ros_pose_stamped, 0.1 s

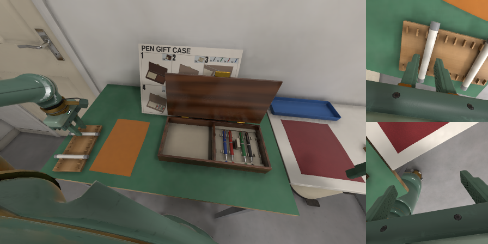R 429 -387 153, 0 0 -100, 0 -100 0, 110. L 287 539 51, -1 0 -100, -93 -37 0, 26. Base. Head 23 52. Camera 160 29 506, 57 24 -79, 39 -92 0
right_pose: {position: {x: 0.4285, y: -0.3869, z: 0.1535}, orientation: {x: 1.000, y: 0.000, z: 0.000, w: 0.001}}
right_gripper: {position: 0.1100}
left_pose: {position: {x: 0.2871, y: 0.5386, z: 0.0511}, orientation: {x: -0.827, y: 0.562, z: 0.003, w: 0.000}}
left_gripper: {position: 0.0261}
base: {forward: 0.0000, left: 0.0000, turn_left: 0.000}
head: {pan: 0.400, tilt: 0.908}

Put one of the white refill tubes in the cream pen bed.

left_pose: {position: {x: 0.2865, y: 0.5382, z: 0.0337}, orientation: {x: -0.827, y: 0.562, z: 0.003, w: 0.001}}
